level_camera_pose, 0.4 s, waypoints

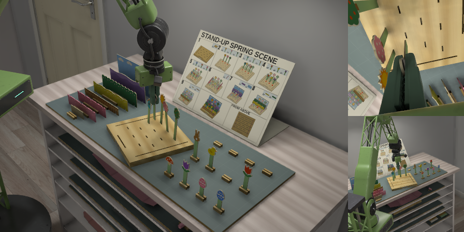R -57 673 1139, 0 100 0, -90 0 -44, 2. Base. Camera 806, 1 53 85, 100 -1 0
R486668535500600500410500456002 B500500500

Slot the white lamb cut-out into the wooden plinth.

R486677535500600500410500456000
